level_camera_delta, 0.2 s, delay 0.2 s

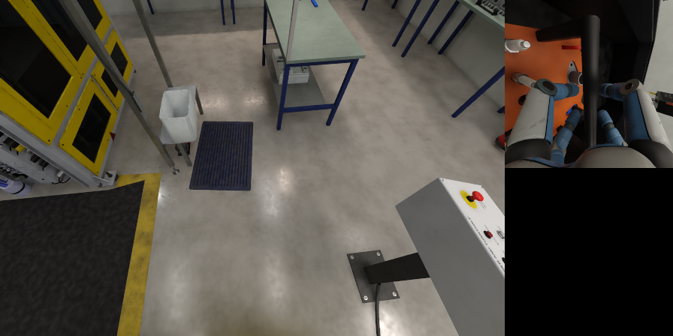R -800 710 -1436, 18 59 -78, -59 -57 -57, 53, tips 0 -36 157, 36 0 158, 0 36 157, -36 0 158. Base. Camera 985, -1 85 53, 100 1 0

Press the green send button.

R499496506500500500499t500500500i501500500m500501501r500500500 B500500500
